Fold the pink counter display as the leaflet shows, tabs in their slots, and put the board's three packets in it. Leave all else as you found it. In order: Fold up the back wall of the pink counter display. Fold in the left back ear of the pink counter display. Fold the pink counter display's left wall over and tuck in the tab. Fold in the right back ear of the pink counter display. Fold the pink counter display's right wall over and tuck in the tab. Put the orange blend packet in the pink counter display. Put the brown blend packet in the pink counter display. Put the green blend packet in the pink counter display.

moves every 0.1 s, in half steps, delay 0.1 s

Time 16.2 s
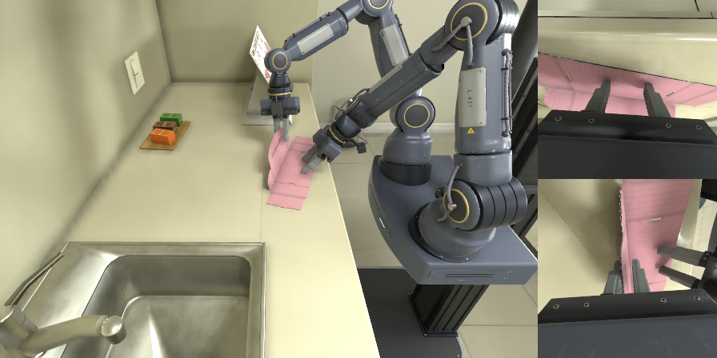C537 R509627463508596471595484473014e572537502 L525639447440580507489500401050e595532407

hold
R501498498
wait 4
R500498497
hold
hold
R500500497 L494472484498502496474
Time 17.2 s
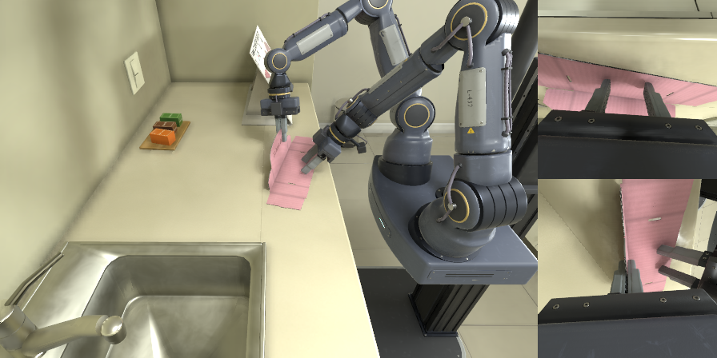C537 R509627463508595471595484473001e571538502 L525639447440579506489500401050e595532407

R500504497 L487440466499504492500
L467440443499508487500
R502504497 L452464425497512483500
L444476419497514483500
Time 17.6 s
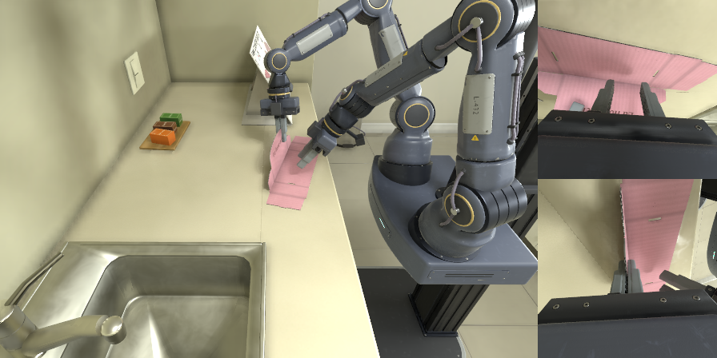C537 R509627463508595471595484473001e571538502 L519630438446584508485499401032e588527391

L442476418498514482500
L437478426497512481500
L427482437495512479500
L419496463494508481500
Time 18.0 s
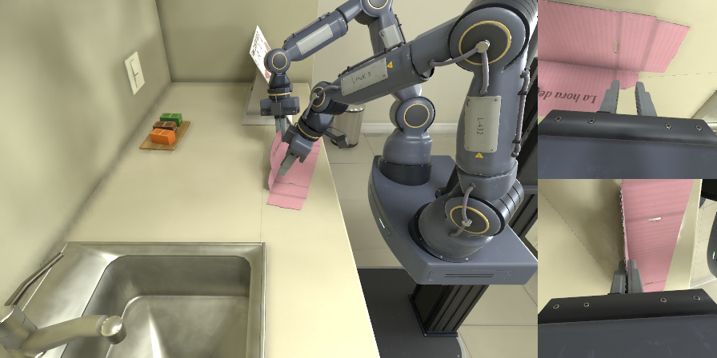C537 R509627463508595471595484473001e571538502 L505625421460591510475500403024e577528371

L417512486495504482500
L448544498496500488500
L485568497
L526548498
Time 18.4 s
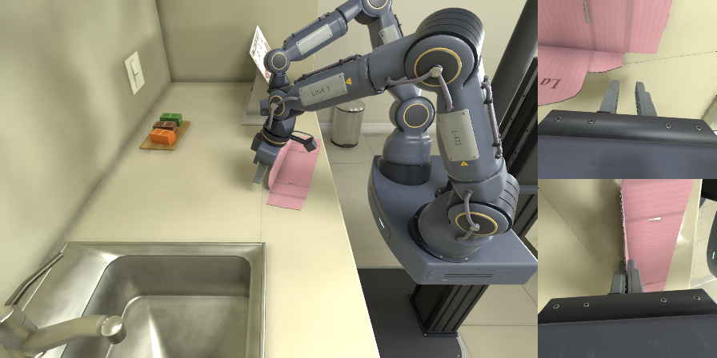C537 R509627463508595471595484473001e572537502 L491633418471595508473500404024e561536372

L553514501
L566498514
L570500529
L556500542
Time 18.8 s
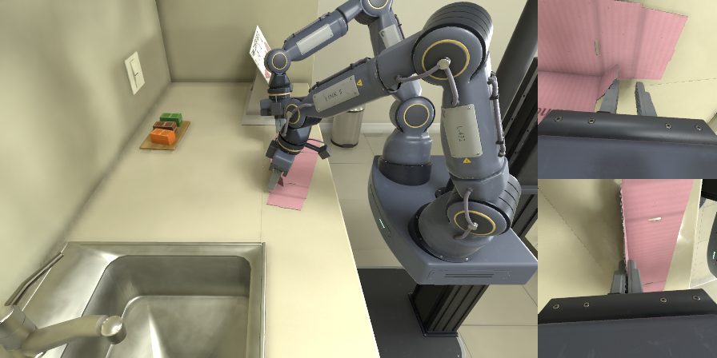C537 R509627463508595471595484473001e572537502 L502635420470595508473500404024e566533372

L538500546
L505500545
L478500538
L478498524
